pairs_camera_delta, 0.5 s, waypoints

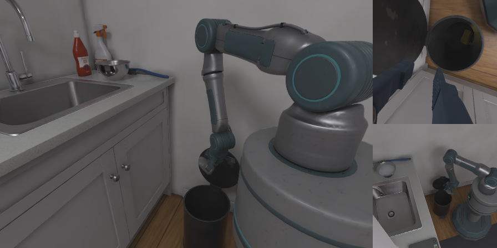R 109 225 933, -11 64 76, -49 63 -61, 42. Camera 1163, 1 -90 -43

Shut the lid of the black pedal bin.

position x=+37 y=-106 z=+18 rotation rx=+1.8 ry=+3.4 rz=-4.1
